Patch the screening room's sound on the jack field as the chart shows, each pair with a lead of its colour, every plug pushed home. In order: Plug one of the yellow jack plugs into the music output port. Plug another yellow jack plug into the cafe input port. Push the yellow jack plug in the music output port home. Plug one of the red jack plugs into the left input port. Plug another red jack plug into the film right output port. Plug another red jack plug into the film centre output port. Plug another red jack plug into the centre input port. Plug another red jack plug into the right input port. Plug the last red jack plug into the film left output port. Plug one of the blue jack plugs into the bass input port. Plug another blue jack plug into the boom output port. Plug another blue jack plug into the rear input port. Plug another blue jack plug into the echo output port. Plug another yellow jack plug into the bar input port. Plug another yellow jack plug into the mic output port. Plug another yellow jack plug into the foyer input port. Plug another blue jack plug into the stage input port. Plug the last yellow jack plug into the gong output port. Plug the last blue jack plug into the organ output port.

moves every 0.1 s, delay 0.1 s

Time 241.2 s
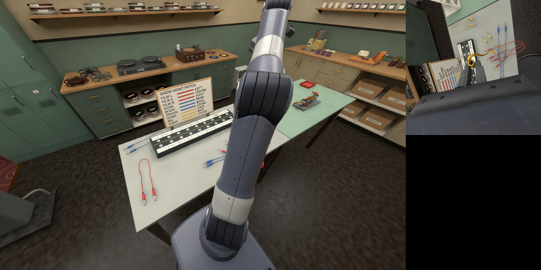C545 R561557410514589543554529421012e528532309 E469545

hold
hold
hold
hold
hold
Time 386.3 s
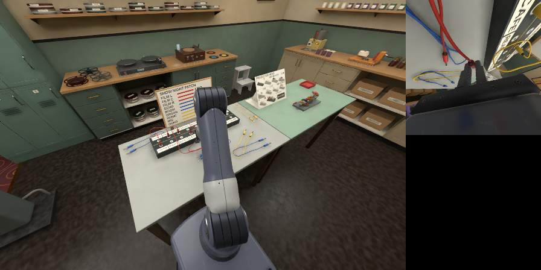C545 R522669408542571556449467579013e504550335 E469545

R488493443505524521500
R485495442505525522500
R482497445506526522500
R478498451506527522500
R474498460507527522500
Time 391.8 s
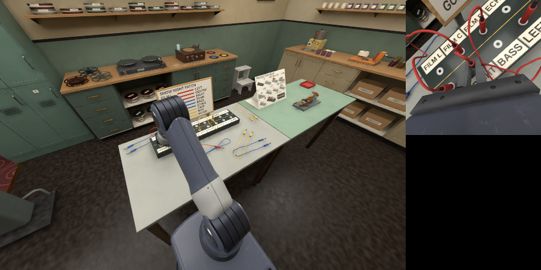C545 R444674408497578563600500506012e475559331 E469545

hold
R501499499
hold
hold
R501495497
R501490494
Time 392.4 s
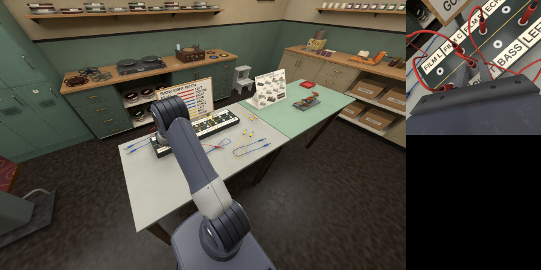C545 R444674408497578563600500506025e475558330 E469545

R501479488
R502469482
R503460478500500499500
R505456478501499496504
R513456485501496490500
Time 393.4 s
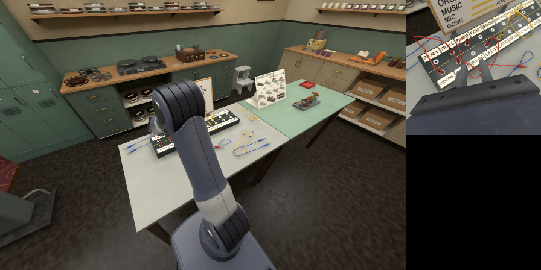C545 R457640398516577562591464520029e486538312 E469545

R555495511482494471500
R555503511479495473500
R554510510475495476500
R552516510472495479500
R548522508470495483500
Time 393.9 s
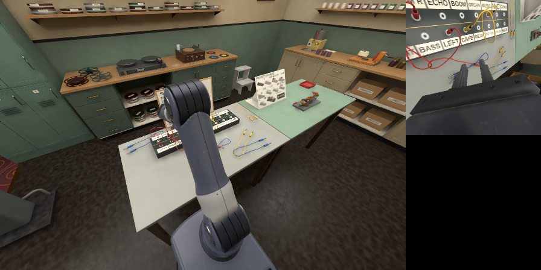C545 R489639405553577535556437554029e490545325 E469545

R544528506468495486500
R539533505467495490500
R533538503467494494500
R526540501468493497500
R520540500470493500500
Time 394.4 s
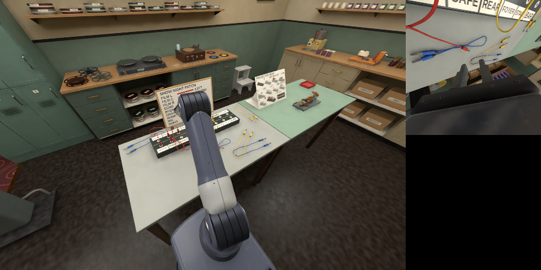C545 R510657408566575494539473588029e493567347 E469545

R513531500479495501500
R507521499487497501500
R503511498493498501500
R501504499
hold
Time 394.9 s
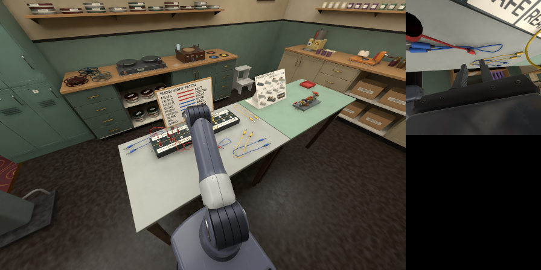C545 R515670408566571476532502595029e494580354 E469545

hold
hold
hold
R505502497501497501496
R511505495501494503500
R517509492501489505500
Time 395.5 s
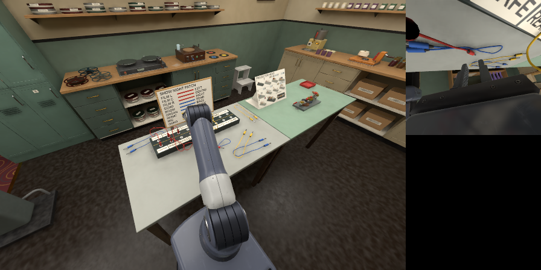C545 R517671407566573480528501596025e496577353 E469545

R520515490502486507500
R520520490502487506500
R518523492501491504500
R513521495500495502500
R507517496
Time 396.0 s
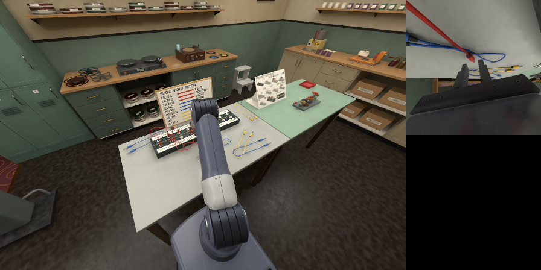C545 R526682403562579494509501600025e501572351 E469545

R503510498
R501505499
hold
hold
R501499499500500500474
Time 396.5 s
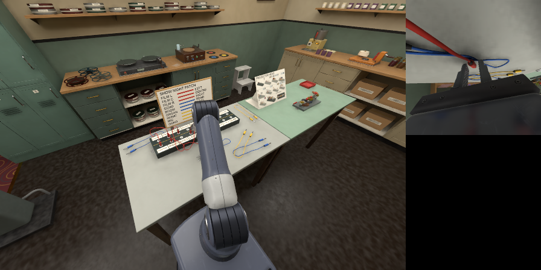C545 R527685403562579494509501600025e501574352 E469545

hold
hold
R500500499
hold
hold
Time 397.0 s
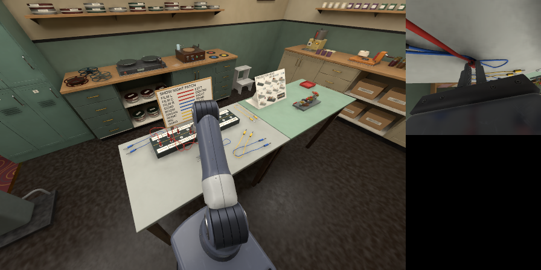C545 R527685403562578494509501600012e501574352 E469545

hold
R499493499
R497484498501501501500
R495473494503503500500
R492464488506506499500
R487460479510511499500
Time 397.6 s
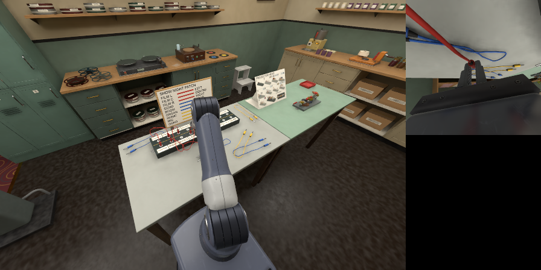C545 R525675400562579495513496599012e500565347 E469545

R481461471514515499500
R473468468516515498500
R466473467517514498500
R460480470517512500500
R455485472518510501500
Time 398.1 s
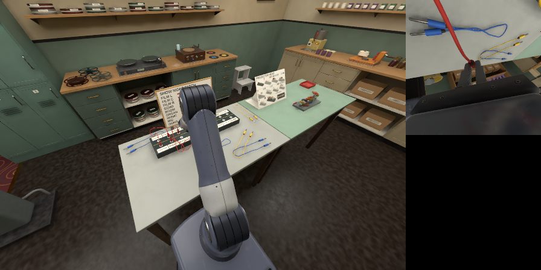C545 R509658384563578503537467587012e493548330 E469545

R452490475518509501500
R450493477517508503500
R448496479517507504500
R447498481517507505500
R446501484518508507500
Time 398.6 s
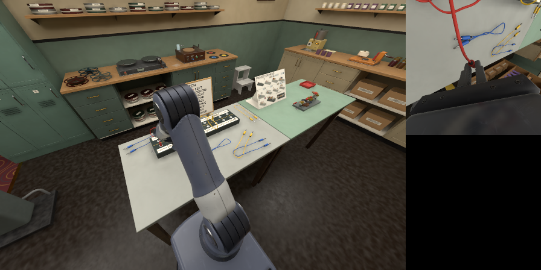C545 R481655372561577520551443565012e480545318 E469545

R446503486519509509500
R445504487520512511500
R447503489520514513500
R450501492521517515500
R456497496520518517500
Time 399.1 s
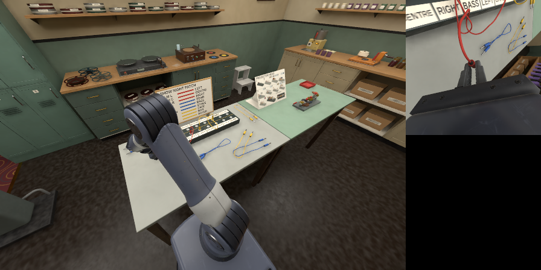C545 R452656366552577536574438526012e467548310 E469545

R460486505519517518500
R467476515516514518500
R471468526514513518500
R476465534513513518500
R480466541513513517500
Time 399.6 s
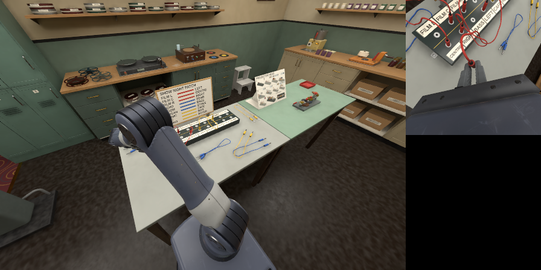C545 R433643376538580547593465486012e467547308 E469545

R482471546513513516500
R484482549511513514500
R485491551510513513500
R486507546508511510500
R488521538506508508500
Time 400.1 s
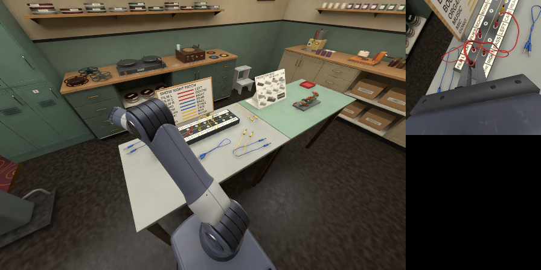C545 R424635400530579554591492460012e466553316 E469545

R492533525504504504500
R497539512502501502500
R499542504501500501500
R500540501
R501532499
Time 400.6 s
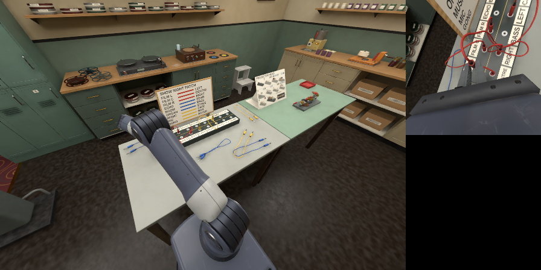C545 R420657410529578556589499455012e458570326 E469545

R501523499
R501512499500500500500
R501505499
hold
hold
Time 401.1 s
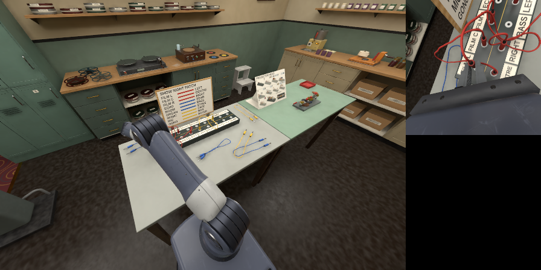C545 R420664409529578556589499455012e457573327 E469545

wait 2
R502500500
R502502499
R502504499
R502505499
R501505500
R501505500
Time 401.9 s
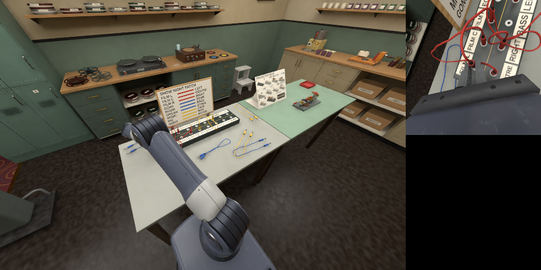C545 R421666409529578556589499455012e456574328 E469545

R501505500
R502504500
R502504500
R501505499
R501507499
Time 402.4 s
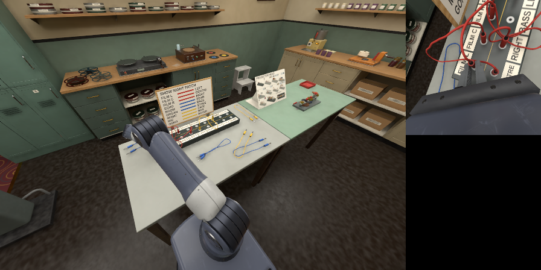C545 R421668409529578556589499455012e456576329 E469545

R501508500
R502507500
R502507500
R502509500
R501510500
